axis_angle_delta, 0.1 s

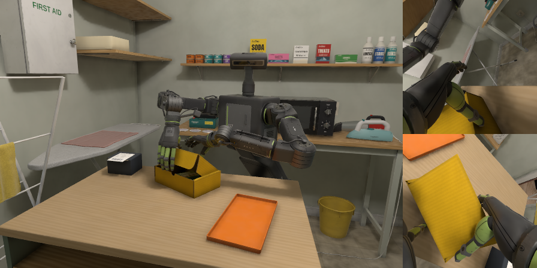R 523 19 105, -27 -18 -95, 77 54 -33, 96, tips 15 -29 113, 23 119 115, 4 122 114, -13 123 111, -29 118 91. L 389 -10 81, 24 -49 -84, 39 84 -38, 96, tips 14 27 115, 21 -119 116, 4 -119 117, -13 -120 113, -28 -115 94. Base. Camera 1188 862 445, -68 -70 -21, -72 69 1

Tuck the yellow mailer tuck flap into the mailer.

right position: 2.5 0.4 0.8; rotation: -0.15 0.04 -0.99 0.8; thumb: 0.0 0.0 0.0; index: 0.0 -0.1 0.1; middle: 0.0 0.0 0.0; ring: 0.0 0.0 0.0; little: 0.0 0.1 -0.1
left position: 0.1 0.0 0.1; rotation: 0.14 -0.76 -0.63 0.7; thumb: -0.7 0.3 -0.2; index: 0.0 0.0 0.0; middle: 0.0 0.0 0.0; ring: 0.0 0.1 0.0; little: 0.0 -0.1 0.0
base: 0.0 0.0 0.0
